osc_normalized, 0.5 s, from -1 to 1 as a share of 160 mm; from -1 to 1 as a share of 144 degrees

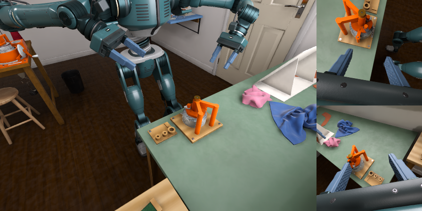R 428 -244 367, 61 57 -55, 68 -73 0, 80. L 429 149 244, 1 -54 -84, -100 -2 0, 68. Base. Camera 852 -420 570, -66 38 -65, 52 85 -3

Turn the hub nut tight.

[0.000, 0.000, 0.000, 0.000, 0.000, 0.000, -0.45, -0.063, 0.403, 0.199, -0.085, -0.031, 0.253, -0.46, 0.000, 0.000, 0.000]
